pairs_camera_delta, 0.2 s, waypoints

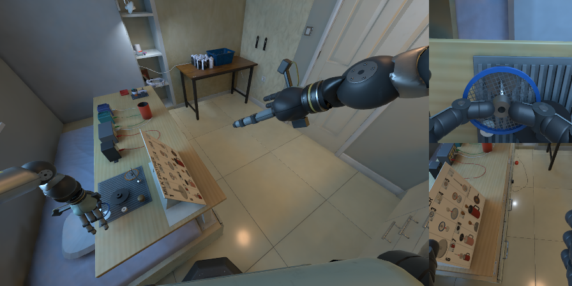R 123 -87 424, -51 2 86, 76 -47 46, 126, tips 0 -75 145, 23 74 147, 0 74 147, -23 74 147. L -516 309 645, -1 70 72, -47 -64 62, 12, tips 0 17 128, 23 -77 145, 0 -13 130, -23 -84 143. Base. Camera 739, 0 -70 -71

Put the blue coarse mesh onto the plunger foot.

R: position x=+0 y=+0 z=+0 rotation rx=+0.0 ry=+0.0 rz=+0.0 | L: position x=-2 y=+5 z=+5 rotation rx=+0.5 ry=+0.6 rz=+0.5 grip=-12 thumb thumb_x=+0 thumb_y=-4 thumb_z=-2 index index_x=+0 index_y=+0 index_z=+0 middle middle_x=+0 middle_y=+7 middle_z=-3 ring ring_x=+0 ring_y=-5 ring_z=-4 | base forward=+0 left=+1 turn_left=-0.1
